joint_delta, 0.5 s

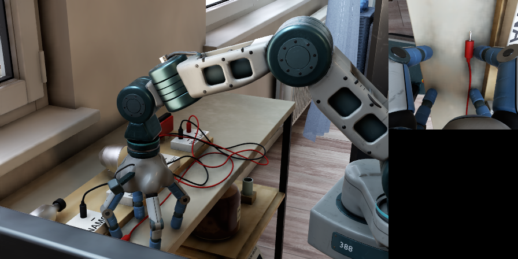R joints -32 103 40 78 0 62 54, 352 -352 19, 0 0 -100, -58 -81 0, 96, tips 0 -58 158, 58 0 157, 0 58 158, -58 0 158. Torso joints 436. Base. Camera 1024 229 576, -76 -53 -37, -57 82 0

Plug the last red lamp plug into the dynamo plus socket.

R502493504496500498504489t500505500i493500500m500493500r507500500 B500500500
